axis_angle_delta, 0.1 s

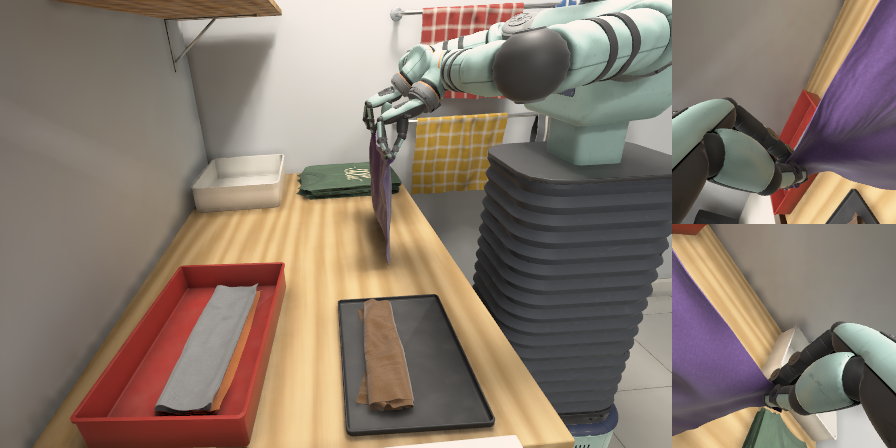R 463 -118 1041, 16 -18 -97, 99 4 16, 0, tips 12 35 105, 18 41 105, 3 40 105. L 462 131 1042, 16 36 -92, -99 4 -16, 0, tips 14 -33 105, 16 -42 106, 3 -35 104. Base. Camera 585 908 1258, -1 -90 -43, -100 3 -5

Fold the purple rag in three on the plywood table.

right position: 0.1 0.0 -0.1; rotation: -0.09 0.95 -0.29 0.1; thumb: 0.3 2.2 -0.9; index: -0.2 -1.5 -0.7; middle: 0.1 -0.5 -0.3
left position: 0.1 0.0 -0.1; rotation: -0.08 0.98 0.20 0.1; thumb: 0.1 -2.1 -0.9; index: 0.0 1.4 -0.7; middle: 0.1 0.4 -0.3
base: 2.7 0.0 0.0
